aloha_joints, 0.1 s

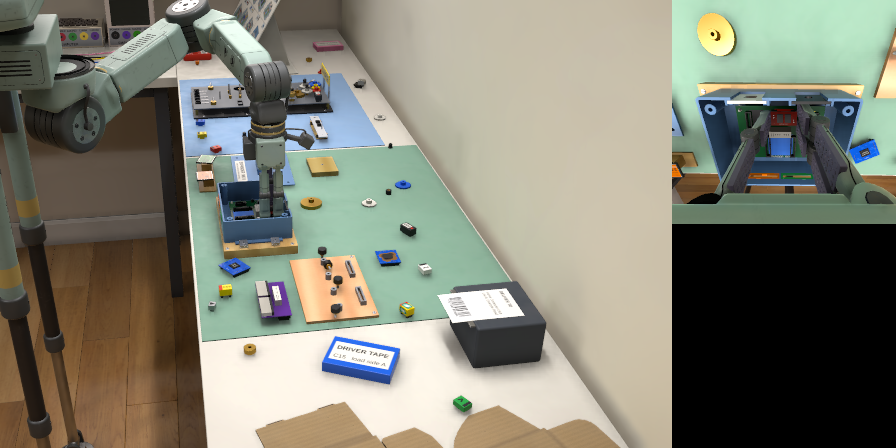R joints -49 107 83 125 72 86 -77, 595 -106 837, 1 1 -100, 1 -100 -1, 32. Torso joints 568. Base. Camera 437 -1542 1578, 17 86 -48, 98 -19 2
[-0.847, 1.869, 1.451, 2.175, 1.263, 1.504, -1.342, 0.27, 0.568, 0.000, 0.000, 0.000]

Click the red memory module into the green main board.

[-0.840, 1.852, 1.491, 2.180, 1.294, 1.484, -1.346, 0.18, 0.567, 0.000, 0.000, 0.000]
